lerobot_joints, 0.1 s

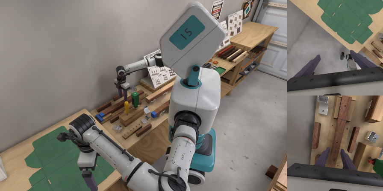R joints 81 35 -94 68 -94 79 -31, 572 -254 84, 1 0 -100, -91 42 -1, 48. L joints 4 110 13 105 114 -101 38, 346 456 357, 0 0 -100, 33 -94 0, 128. Torso joints 357. Base. Camera 63 718 1020, 25 -72 -64, -95 -32 -1
{"right_j1.pos": 81.4, "right_j2.pos": 34.8, "right_j3.pos": -93.8, "right_j4.pos": 68.1, "right_j5.pos": -93.8, "right_j6.pos": 78.6, "right_j7.pos": -31.2, "right_grip.pos": 37, "left_j1.pos": 4.0, "left_j2.pos": 109.8, "left_j3.pos": 13.4, "left_j4.pos": 104.7, "left_j5.pos": 113.8, "left_j6.pos": -100.9, "left_j7.pos": 38.2, "left_grip.pos": 100, "t1.pos": 356.5, "forward.pos": 0.0, "left.pos": 0.0, "turn_left.pos": 0.0}

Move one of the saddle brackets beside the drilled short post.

{"right_j1.pos": 84.4, "right_j2.pos": 40.5, "right_j3.pos": -93.7, "right_j4.pos": 74.3, "right_j5.pos": -94.5, "right_j6.pos": 80.3, "right_j7.pos": -44.2, "right_grip.pos": 37, "left_j1.pos": 4.0, "left_j2.pos": 109.9, "left_j3.pos": 13.4, "left_j4.pos": 104.7, "left_j5.pos": 113.9, "left_j6.pos": -100.9, "left_j7.pos": 38.2, "left_grip.pos": 100, "t1.pos": 356.5, "forward.pos": 0.0, "left.pos": 0.0, "turn_left.pos": 0.0}
